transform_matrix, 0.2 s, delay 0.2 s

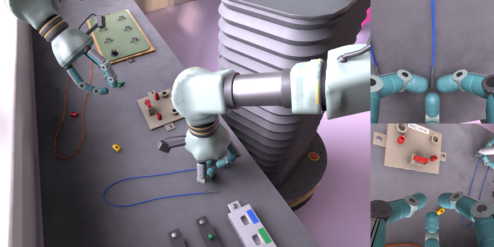R 536 -205 127, -20 56 -81, 70 66 28, 18, tips 0 -17 147, 15 9 147, -15 8 146. L 496 92 2, -9 8 -99, -20 -98 -6, 13, tips 0 14 133, 12 -8 133, -13 -7 133. Base. Camera 753 303 527, -44 -50 -74, -68 73 -8
right matrix: -0.688 0.696 -0.204 0.536 0.504 0.660 0.557 -0.205 0.522 0.281 -0.805 0.127; gripper: 0.018; thumb: 0.000 -0.017 0.147; index: 0.015 0.009 0.147; middle: -0.015 0.008 0.146
left matrix: 0.977 -0.196 -0.089 0.496 -0.189 -0.979 0.077 0.092 -0.102 -0.058 -0.993 0.002; gripper: 0.013; thumb: 0.000 0.014 0.133; index: 0.012 -0.008 0.133; middle: -0.013 -0.007 0.133
base: 0.000 0.000 0.000

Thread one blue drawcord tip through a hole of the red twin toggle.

right gripper: 0.012; thumb: 0.000 -0.013 0.145; index: 0.010 0.006 0.145; middle: -0.011 0.006 0.145
left matrix: 0.977 -0.195 -0.088 0.496 -0.189 -0.979 0.076 0.093 -0.101 -0.058 -0.993 -0.001; gripper: 0.004; thumb: 0.000 0.009 0.132; index: 0.008 -0.004 0.133; middle: -0.009 -0.005 0.133
